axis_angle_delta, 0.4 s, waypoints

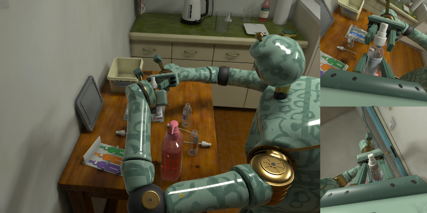R 546 37 1076, -9 95 29, 94 18 -28, 38. L 529 62 1034, 14 -75 -64, -92 -34 20, 37. Base. Camera 186 779 1618, 33 -73 -60, -91 -42 1

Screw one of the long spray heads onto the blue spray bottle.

right position: 0.1 0.0 0.2; rotation: -0.91 -0.22 0.36 6.7
left position: 0.0 0.0 -0.1; rotation: 0.04 1.00 0.00 0.1; gripper: 3.3
base: 0.0 0.0 0.0
